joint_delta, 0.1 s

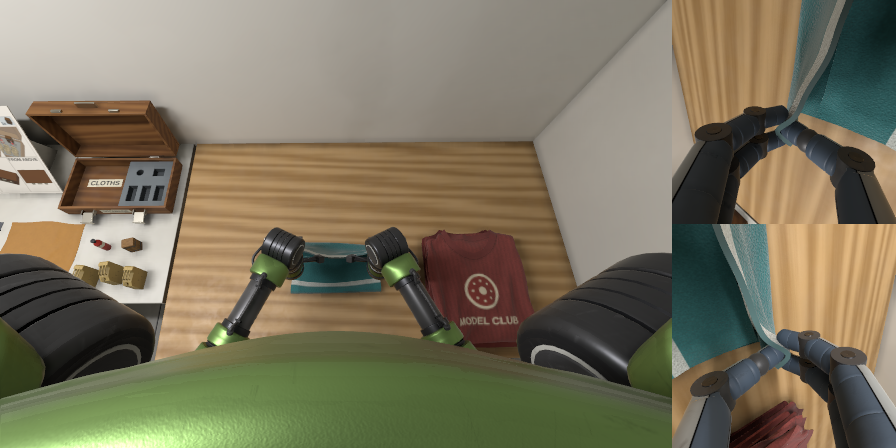R joints -27 -22 111 2 -94 27, 362 -113 94, 57 -1 -82, 82 0 57, 0, tips 0 -7 144, 12 3 146, -12 2 146. L joints -27 -22 111 2 -94 26, 362 115 96, 57 0 -82, -82 0 -57, 0, tips 0 5 144, 12 -5 145, -12 -3 146. Torso joints 782. Base. Head 0 68. Camera 88 0 963, 38 0 -93, 0 -100 0

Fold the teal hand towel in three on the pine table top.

R431437506480597568500t500526484i500479488m500480488 L429437505480599570500t500476485i500519490m500521488 B500500500 E499500
